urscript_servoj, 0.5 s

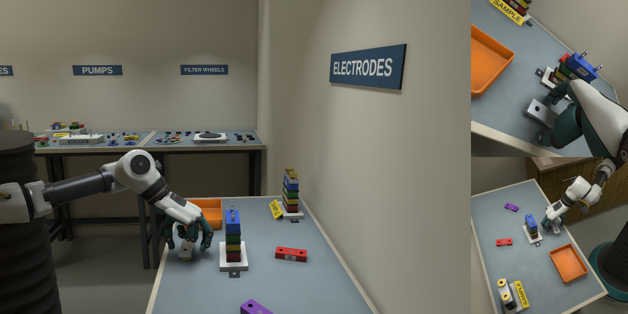R joints -7 36 103 9 -67 48, 410 -459 29, 0 0 -100, 81 -58 0, 60, tips 15 9 125, 24 84 126, 6 84 125, -10 40 64, -22 39 56. Torso joints 441. Base. Camera 110 -1108 432, 54 80 -26, 83 -56 0
servoj([-0.1226, 0.6259, 1.7997, 0.1557, -1.1685, 0.8372])
rq_move(96)
set_thumb([0.015, 0.009, 0.125])
set_index([0.024, 0.084, 0.126])
set_middle([0.006, 0.084, 0.125])
set_ring([-0.010, 0.040, 0.064])
set_little([-0.022, 0.039, 0.056])
set_torso([0.441])
set_base([0.000, 0.000, 0.0000])

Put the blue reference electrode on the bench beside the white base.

servoj([-0.1141, 0.7362, 1.9158, 0.2283, -1.3003, 0.9768])
rq_move(95)
set_thumb([0.015, 0.009, 0.124])
set_index([0.024, 0.085, 0.126])
set_ring([-0.010, 0.040, 0.066])
set_little([-0.022, 0.039, 0.059])
